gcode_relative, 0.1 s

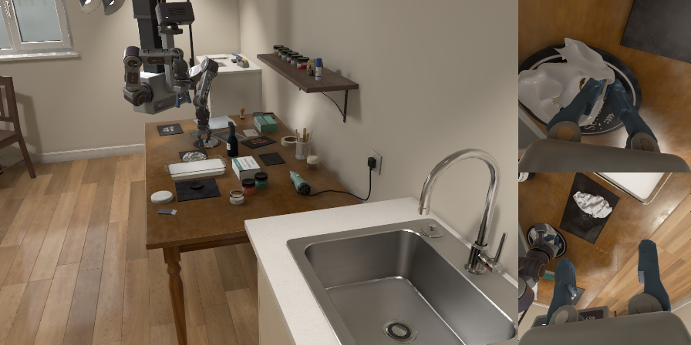R 365 -214 323, 0 0 -100, 0 -100 0, 72. L 294 12 19, 0 0 -100, -71 -70 0, 2. Base. Camera 1780 -1808 898, -48 77 -42, 86 52 -2

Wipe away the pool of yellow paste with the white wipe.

T2 G91 G1 X0.1 Y2.1 Z0.3 A0.0 B0.0 C0.0 S0.0
